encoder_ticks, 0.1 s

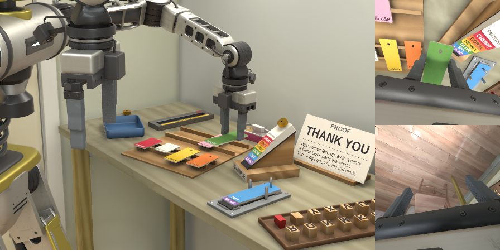R joints -10 129 21 116 -52 80 -147, 351 -305 329, 0 0 -100, 0 100 0, 110. L joints 98 61 -115 91 -86 72 85, 458 360 106, -1 0 -100, 83 -56 -1, 45. Torso joints 436. Base. Camera 674 -1071 608, -22 92 -32, 97 23 1
1930,3519,2285,3363,1456,2956,377,110,3163,2742,738,3087,1065,2871,3013,45,436,0,0,2048

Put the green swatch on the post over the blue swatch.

1930,3518,2285,3363,1456,2956,376,110,3138,2639,761,3021,1086,2869,3030,44,436,0,0,2048
